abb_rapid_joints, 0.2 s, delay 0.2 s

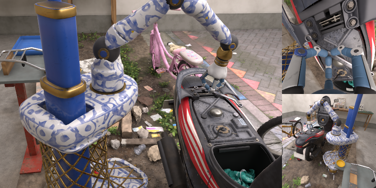R joints 58 43 17 92 -4 55 47, 412 -319 87, -1 20 -98, 1 -98 -20, 11, tips 0 -12 130, 13 6 133, -13 6 133. Torso joints 480. Base. Camera -696 -799 705, 68 55 -49, 64 -77 3
MoveAbsJ [58.0,42.8,16.8,91.6,-4.2,55.4,47.4], vmax, fine, tool0;
g_MoveTo 10.6;
Set_thumb [0.0,-12.1,130.1];
Set_index [12.8,5.7,132.7];
Set_middle [-12.6,5.7,132.9];
Set_torso [480.3];
Set_base [0.0,0.0,0.0];

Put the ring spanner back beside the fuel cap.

MoveAbsJ [59.3,39.2,14.0,97.7,0.4,50.5,55.9], vmax, fine, tool0;
g_MoveTo 0.0;
Set_thumb [0.0,-12.0,130.6];
Set_index [7.1,4.5,129.3];
Set_middle [-6.9,3.9,129.5];
